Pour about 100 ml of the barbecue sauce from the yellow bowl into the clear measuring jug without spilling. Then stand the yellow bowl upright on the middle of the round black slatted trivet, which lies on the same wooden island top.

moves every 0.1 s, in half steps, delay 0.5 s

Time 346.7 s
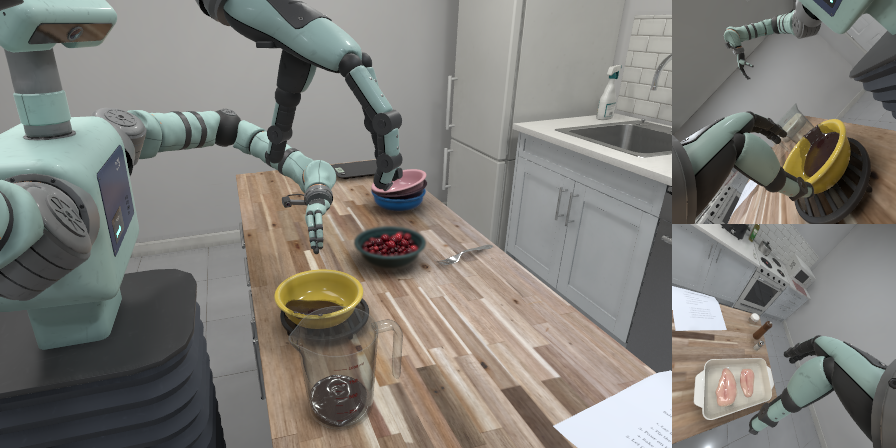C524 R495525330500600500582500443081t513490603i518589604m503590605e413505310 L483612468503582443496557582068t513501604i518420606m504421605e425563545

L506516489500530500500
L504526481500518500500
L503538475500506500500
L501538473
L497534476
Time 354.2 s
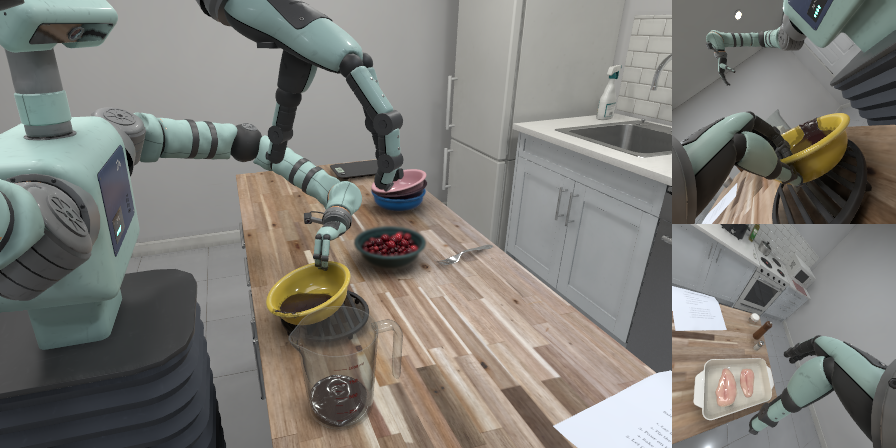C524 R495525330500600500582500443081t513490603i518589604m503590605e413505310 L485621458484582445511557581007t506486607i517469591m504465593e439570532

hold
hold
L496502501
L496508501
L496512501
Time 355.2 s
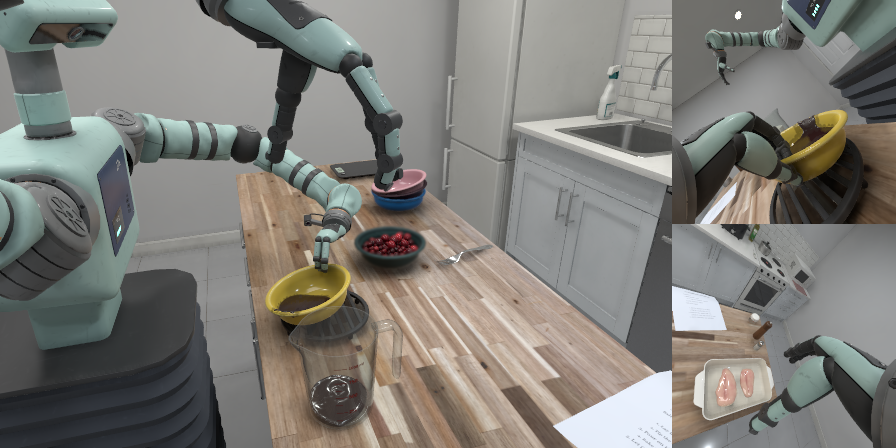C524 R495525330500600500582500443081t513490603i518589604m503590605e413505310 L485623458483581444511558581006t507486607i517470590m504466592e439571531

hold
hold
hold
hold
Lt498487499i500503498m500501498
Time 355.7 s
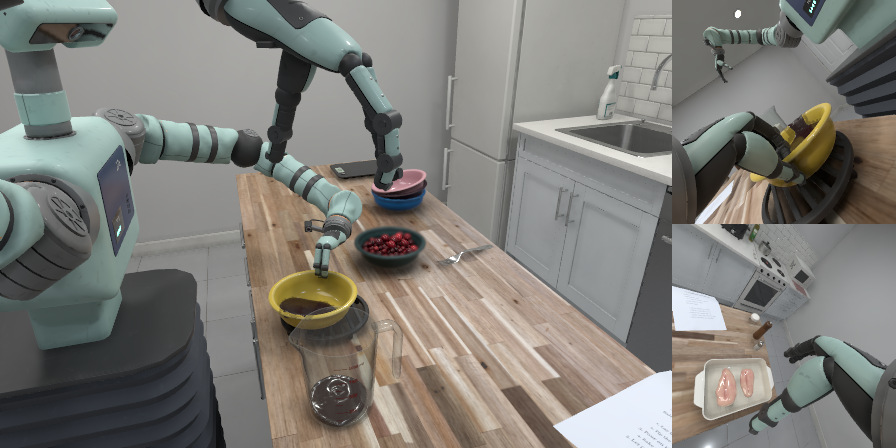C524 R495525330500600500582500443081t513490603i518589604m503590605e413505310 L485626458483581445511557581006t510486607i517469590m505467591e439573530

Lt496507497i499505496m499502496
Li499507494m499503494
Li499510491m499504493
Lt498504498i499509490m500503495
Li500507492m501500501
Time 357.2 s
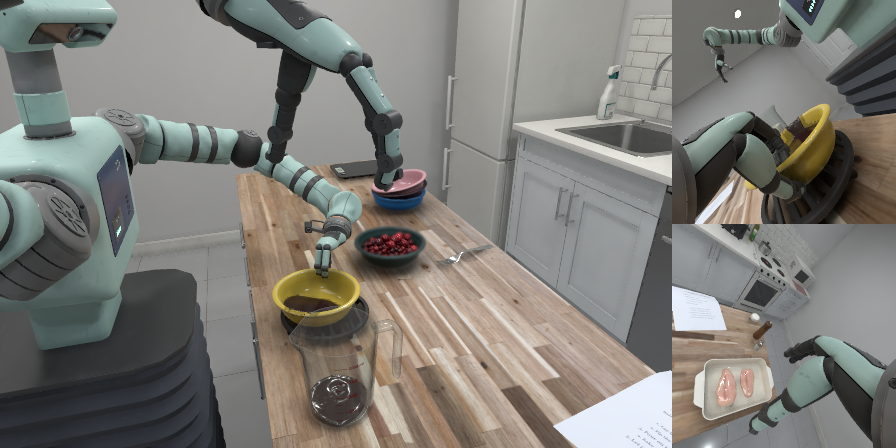C524 R495525330500600500582500443081t513490603i518589604m503590605e413505310 L485626458483582445511557581011t506496603i516476584m505469587e439573530

L498498498i500485508m499484507
Lt504501500i500484507m499484506
L496498501t500501500i500485506m500489503
Lt498500500i500490504
Li500493503
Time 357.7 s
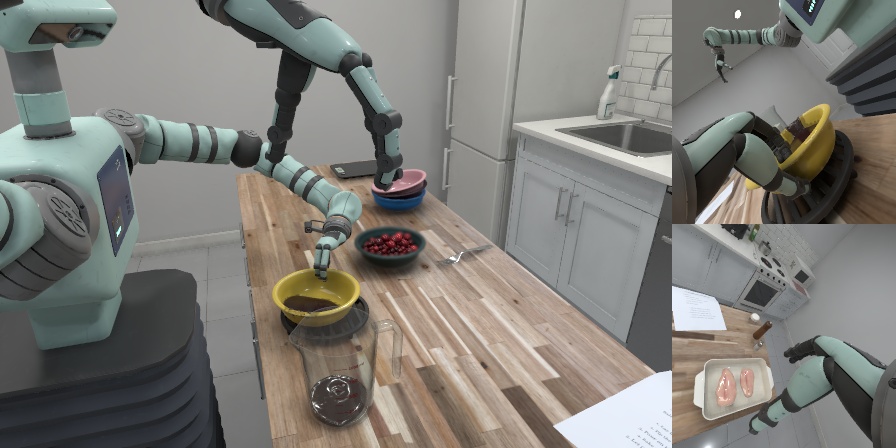C524 R495525330500600500582500443081t513490603i518589604m503590605e413505310 L485626458483581445511558581024t511496604i517465595m504456598e439573530

Li501494501
hold
hold
Li500498500
Lt500494500i500490500m500491500
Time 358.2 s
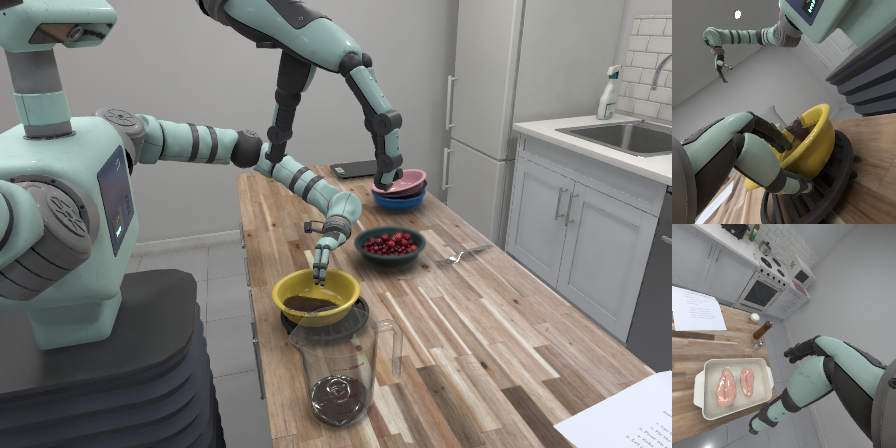C524 R495525330500600500582500443081t513490603i518589604m503590605e413505310 L485626458483581444511558581045t514498605i517444605m504438605e439573530

L495498503501500496500t500499500i500485500m500486500
L491498508500500490500t500504500i500484500m500484500
L489496508498500490500t500506500
L491498508498500492500t500504500
L495498503499500494500
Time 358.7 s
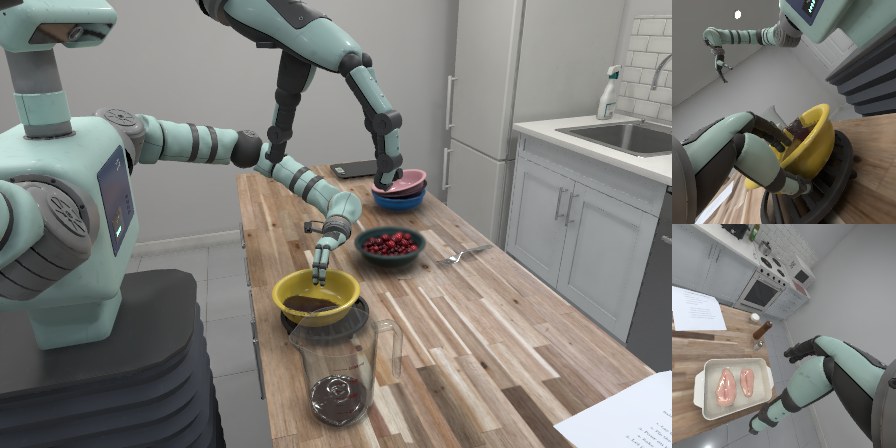C524 R495525330500600500582500443081t513490603i518589604m503590605e413505310 L485626458483581444511558581047t513498605i518438606m504438606e439573530

hold
hold
hold
hold
hold
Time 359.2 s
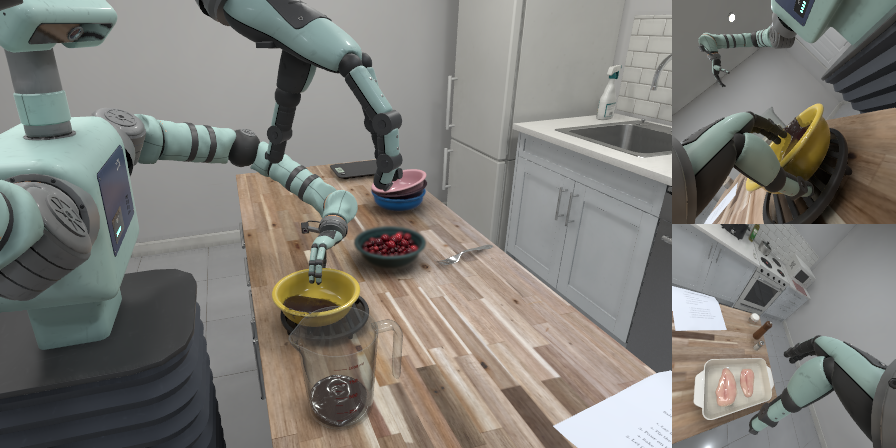C524 R495525330500600500582500443081t513490603i518589604m503590605e413505310 L484627460489582444515557581068t513501605i518421606m503421606e437573533

hold
Li500508500m500511500
Li500519501m500514501
Li502518500m499514500
Li501518498m500517496
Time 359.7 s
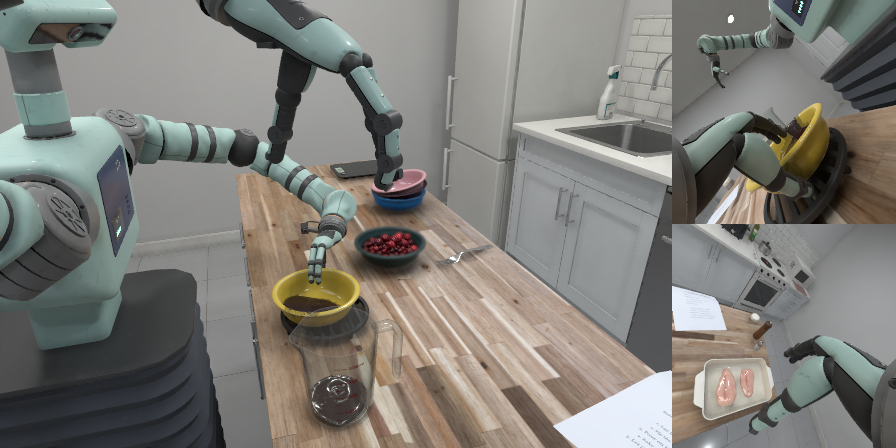C524 R495525330500600500582500443081t513490603i518589604m503590605e413505310 L484627459489582444515557581068t513501605i518421606m503420606e437573533

Li500518496m500517495
Li499517495m501516494
Li498517493m501515492
Li498515492m501514491
Li499511493m500513491
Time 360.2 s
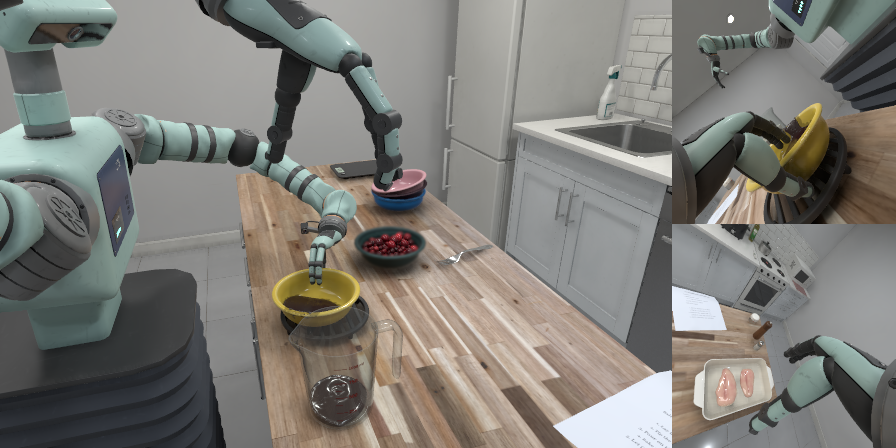C524 R495525330500600500582500443081t513490603i518589604m503590605e413505310 L484627459489582444515557581052t513501605i519438606m503435606e437573533

Li500507494m500510493
Li500504495m500507495
Li500503495
Lt501491500i500502496
Lt503479500
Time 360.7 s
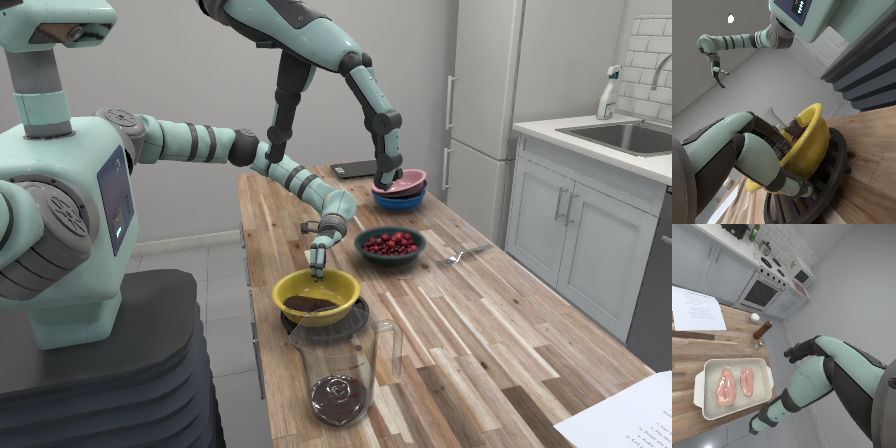C524 R495525330500600500582500443081t513490603i518589604m503590605e413505310 L484627459489582444515557581026t513501605i516464597m505460594e437573533

Lt502476501
Lt502479500i499501498
L498496500t500479499i499502497
Lt500474496i499505495
Lt499469493i499508492m500502498
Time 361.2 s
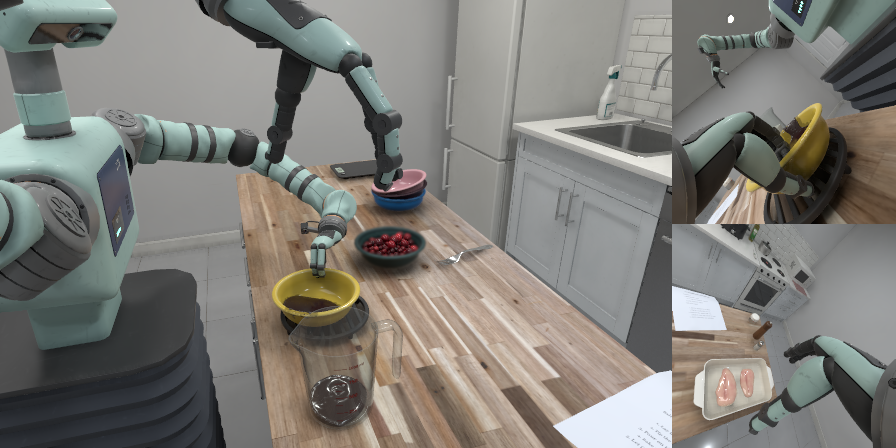C524 R495525330500600500582500443081t513490603i518589604m503590605e413505310 L484627459489582444515557581015t513497605i517471589m505469588e437573533

Lt500465489i499510490m500503496
Lt499464488i500511490m500505495
Lt498464487i501511489m500506493
hold
Lt497473494i499506496m500503498
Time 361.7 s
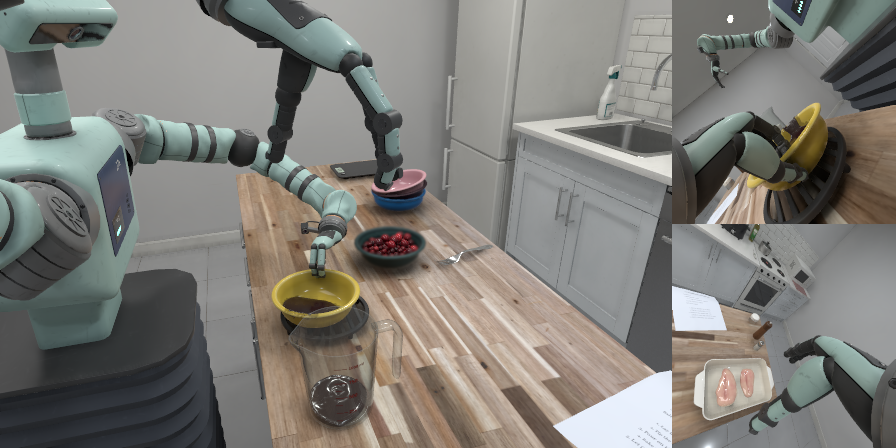C524 R495525330500600500582500443081t513490603i518589604m503590605e413505310 L484627460489582444515557581005t514485607i517467591m504467590e437573533

Lt497471493i498509493m501505497
Lt496470493i497510492m501506496
Lt496468491i496510490m501508494
Lt496464488i497511488m501509491
L496494503t496463487i498511488m501510489
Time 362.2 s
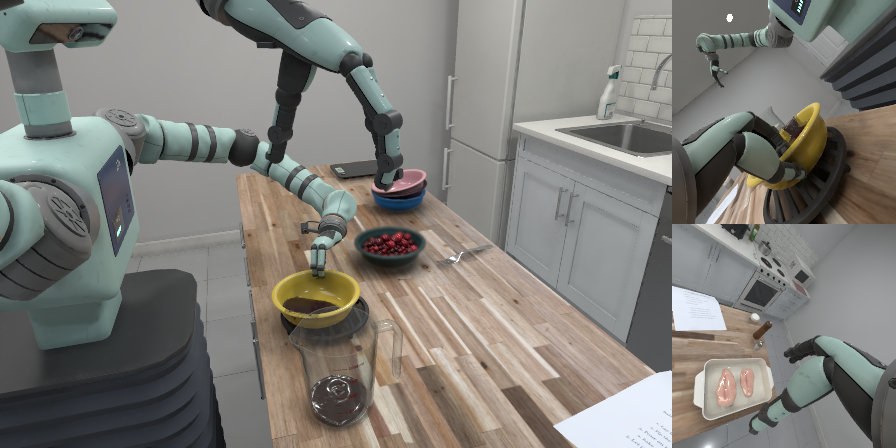C524 R495525330500600500582500443081t513490603i518589604m503590605e413505310 L484627459489583445515556581004t514483606i517467591m504466589e437573533

hold
hold
hold
hold
L498490498502500502500
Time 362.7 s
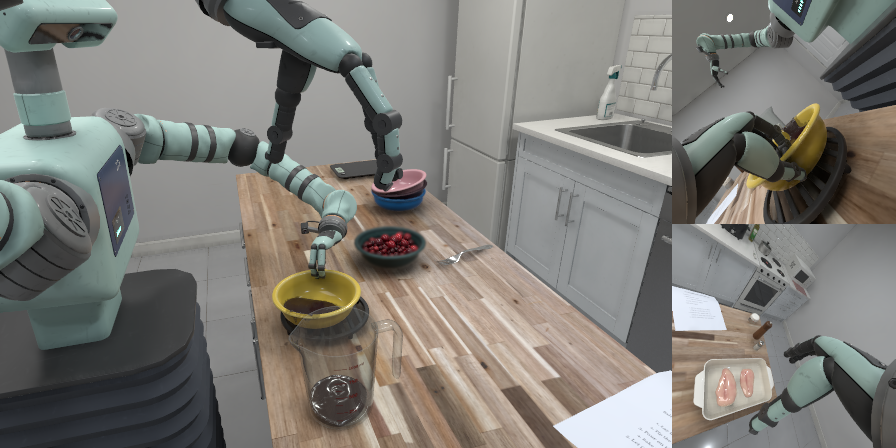C524 R495525330500600500582500443081t513490603i518589604m503590605e413505310 L484627459489583445515556581004t512484607i517467592m505467590e437573533

L497486496509500504500
L496480493515500505500
L498474490522500506500
L497468486525500505500
L499466484527500503500
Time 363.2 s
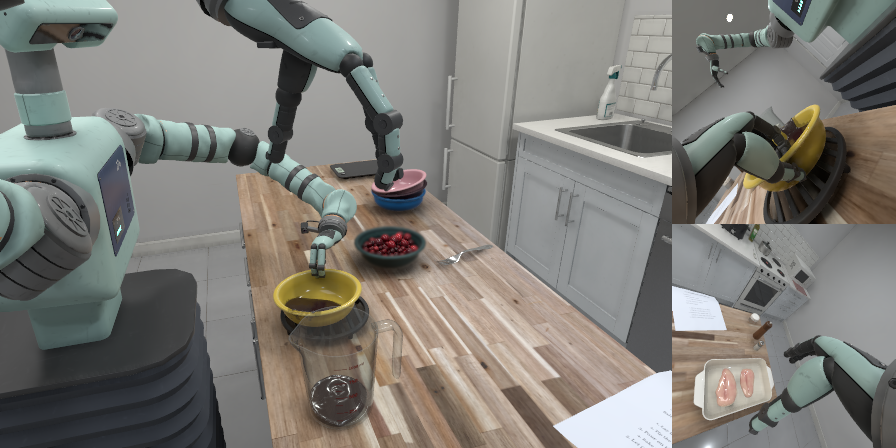C524 R495525330500600500582500443081t513490603i518589604m503590605e413505310 L484627460489583445515556581004t512484607i517468591m505467589e437572533

L498466482527500501500
L496466480527502501500
L496466480526502499500
L497464482526502497500
L497464482522500498500
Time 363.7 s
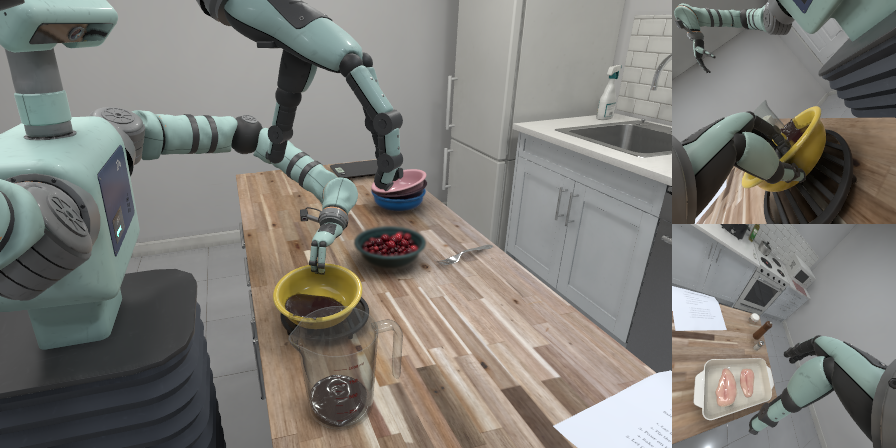C524 R495525330500600500582500443081t513490603i518589604m503590605e413505310 L484622457485592463512539591004t511484607i517468591m505467589e441560531

L497464484516500499500
L498466488512502500500
L497470495508502500500
L497478496504500499500
L498484498
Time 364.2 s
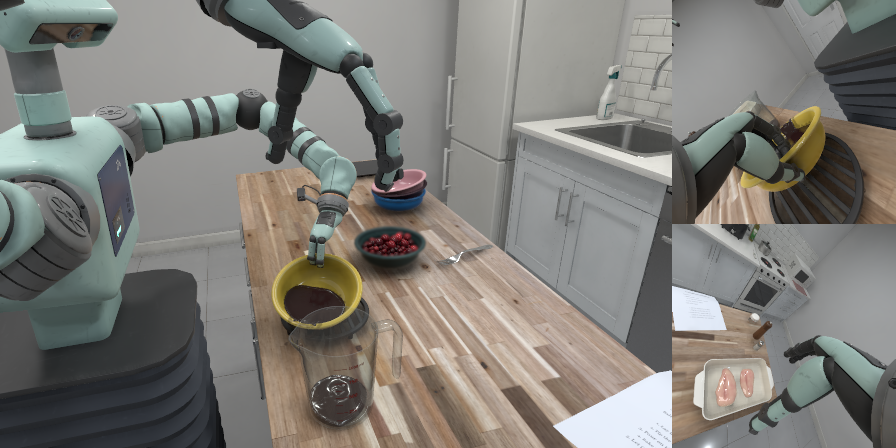C524 R495525330500600500582500443081t513490603i518589604m503590605e413505310 L484614453486598489513513598004t511484606i517468591m505467589e447545524

Lt498472494i500505496m500501499
Lt499468492i500508493m500502499
Lt499466490i501511490m500503498
Lt500463487i501512488m499507494
Li501512488m499510490
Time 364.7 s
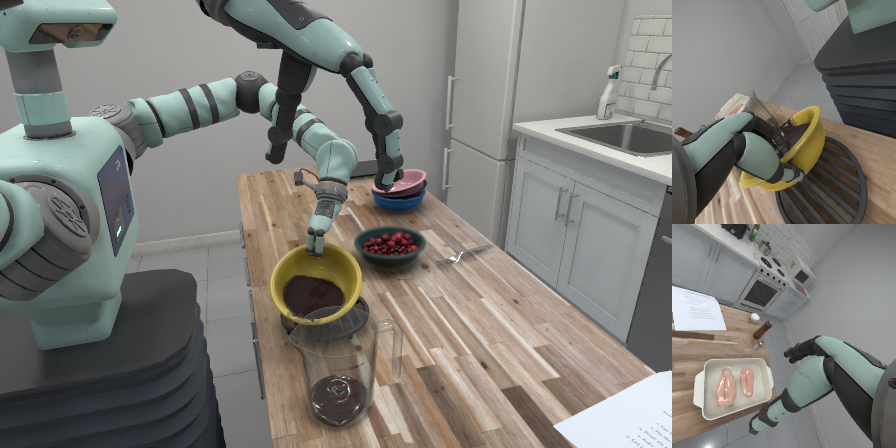C524 R495525330500600500582500443081t513490603i518589604m503590605e413505310 L484608450486599499514503599004t511484606i517468591m505468589e448538521

L496492501i500511488m499510489
hold
hold
hold
hold
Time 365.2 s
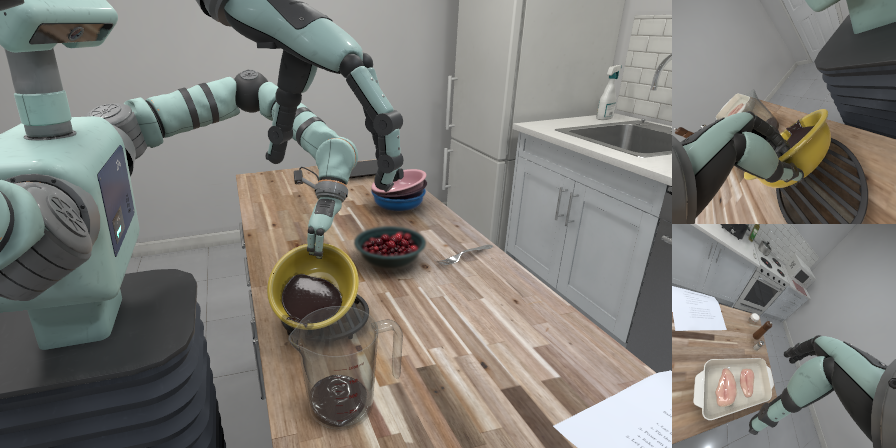C524 R495525330500600500582500443081t513490603i518589604m503590605e413505310 L484608450486599499514503599004t509482606i517467592m504465591e448538521

hold
hold
hold
hold
hold
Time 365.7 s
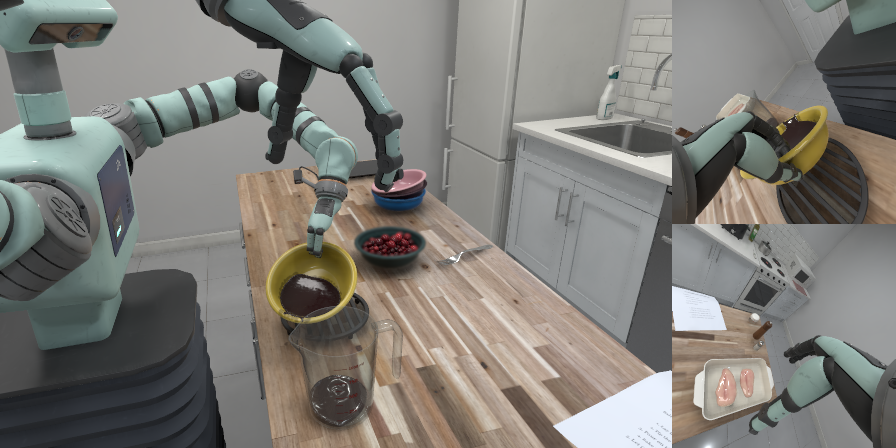C524 R495525330500600500582500443081t513490603i518589604m503590605e413505310 L483608450486599499514503599004t509482606i517467591m504465590e448538521

hold
hold
hold
hold
hold
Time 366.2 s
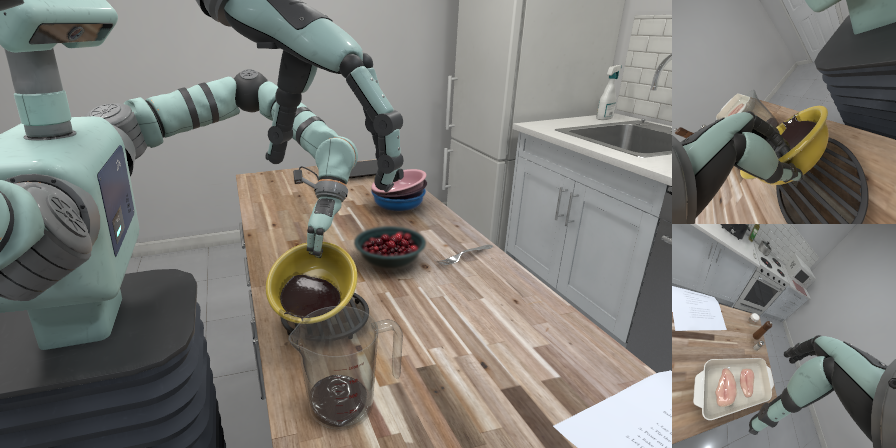C524 R495525330500600500582500443081t513490603i518589604m503590605e413505310 L483608450486599499514503599004t509482606i517467591m504465590e448538521

hold
L498488500498498500500
L496478501498496500500
L494464501498492500500
L494452499498488502500
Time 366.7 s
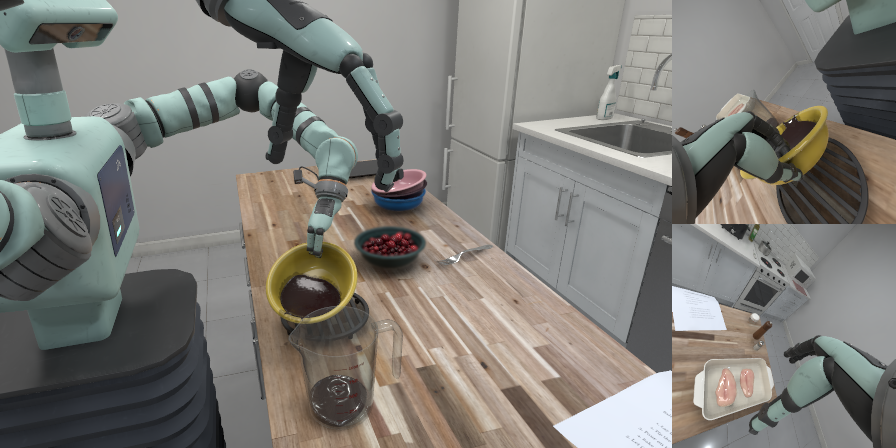C524 R495525330500600500582500443081t513490603i518589604m503590605e413505310 L483608450486599499514503599004t509482606i517467591m504465590e448538521

L495444495496484503500
L494438491497480505500
L493438487499478506500
L493440483499476506500
L489444478499476504500
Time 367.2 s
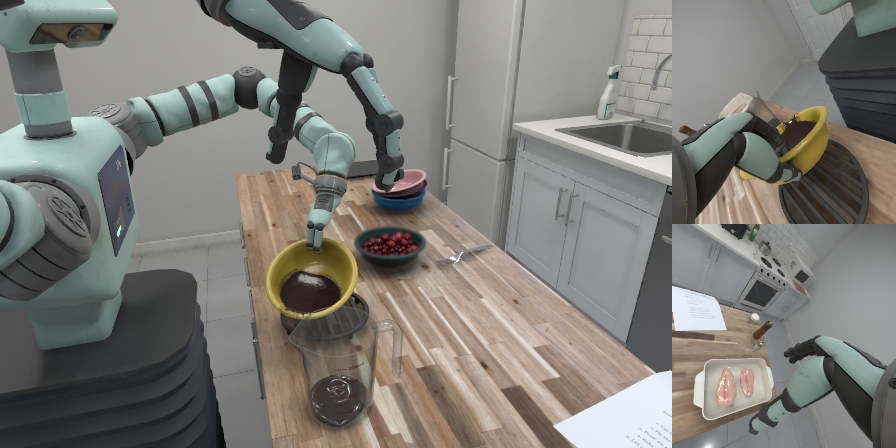C524 R495525330500600500582500443081t513490603i518589604m503590605e413505310 L483603450486599499509503600004t509482606i517467591m504465590e446534522

L488446472498476502500
L485452464498474500500
L484458458498474500500
L483466454498476498500
L484472450498476498500
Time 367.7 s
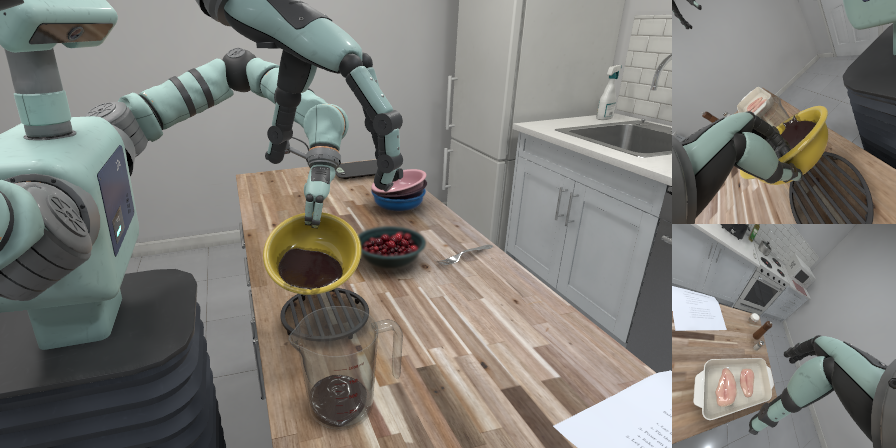C524 R495525330500600500582500443081t513490603i518589604m503590605e413505310 L482588446481598495489502599004t509482606i517467591m504465590e442523522

L484480448496476501500
L484486450496478501500e493452446
L485492454498480498500
L485494456500480498500
L487496464498484498500e488460439
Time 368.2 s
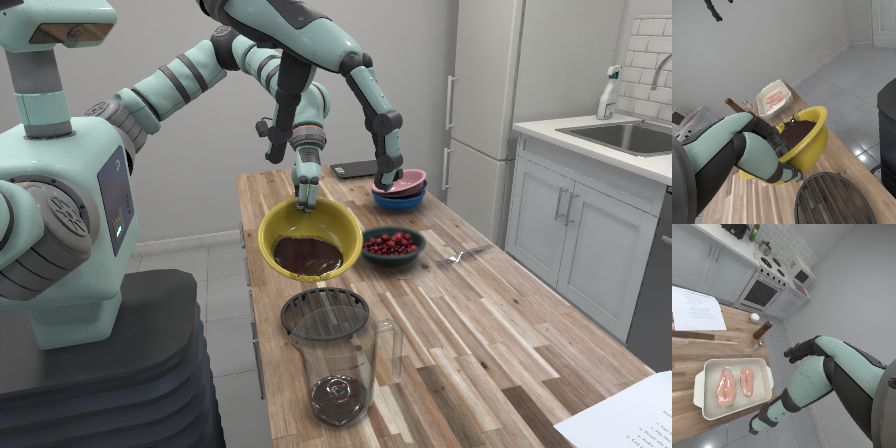C524 R495525330500600500582500443081t513490603i518589604m503590605e413505310 L479578434483598491465502594004t509482606i517467591m504465590e440511516

L490498471498488498500e487466445
L492498481500492498500e492480461
L494496489500494498500e495490476
hold
hold
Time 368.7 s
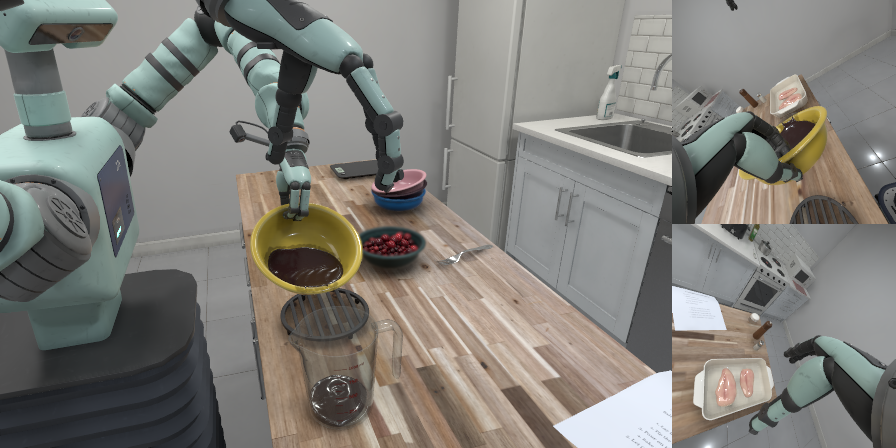C524 R495525330500600500582500443081t513490603i518589604m503590605e413505310 L475577421484598488447502585003t509482606i517467591m504465590e437498499

hold
hold
hold
hold
hold
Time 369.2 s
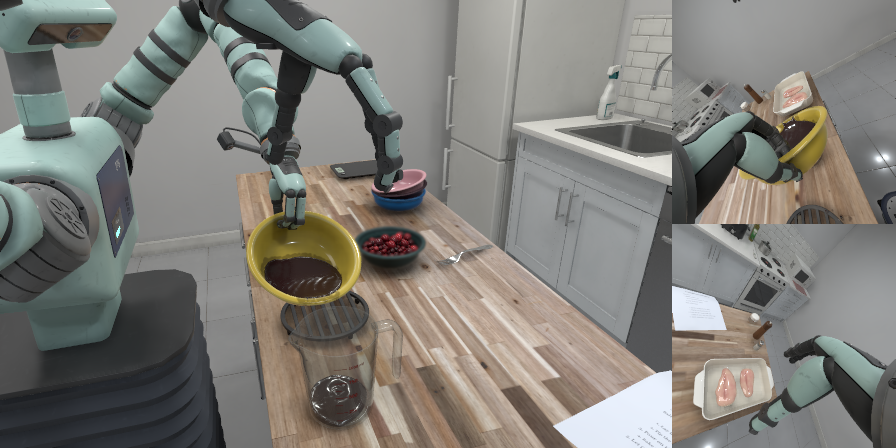C524 R495525330500600500582500443081t513490603i518589604m503590605e413505310 L474577416485598487442502582003t508482606i517467591m504465590e436495493

hold
hold
hold
hold
hold
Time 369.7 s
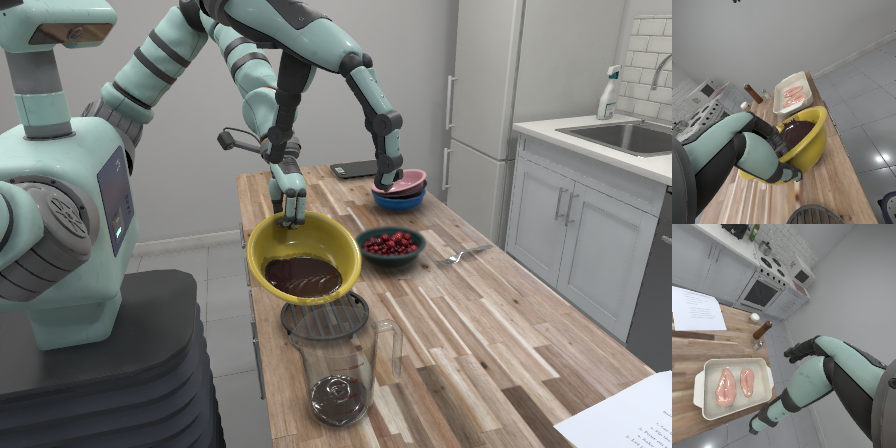C524 R495525330500600500582500443081t513490603i518589604m503590605e413505310 L474577416485598487443502582003t508482606i517467591m504465590e435495493

hold
hold
L496494503497500496500
hold
hold
